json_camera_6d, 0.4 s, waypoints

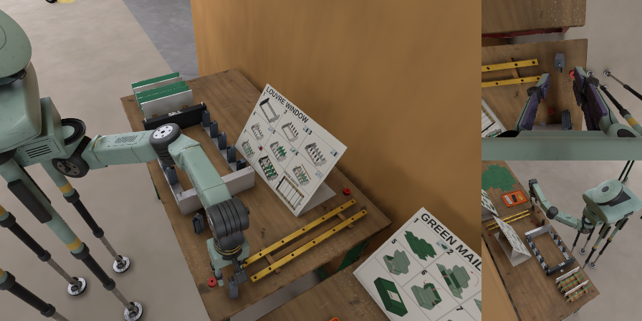R -31 283 744, -2 69 72, -92 27 -29, 42. Base. Camera 871, 0 -69 -72
{"arm": {"position": [-0.031, 0.283, 0.744], "rotation": [0.395, 0.668, -0.630, -0.918, 0.273, -0.287], "gripper": 0.042}, "base": [0.000, 0.000, 0.000]}

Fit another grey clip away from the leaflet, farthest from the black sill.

{"arm": {"position": [-0.022, 0.306, 0.747], "rotation": [0.343, 0.675, -0.653, -0.939, 0.246, -0.240], "gripper": 0.042}, "base": [0.000, 0.000, 0.000]}
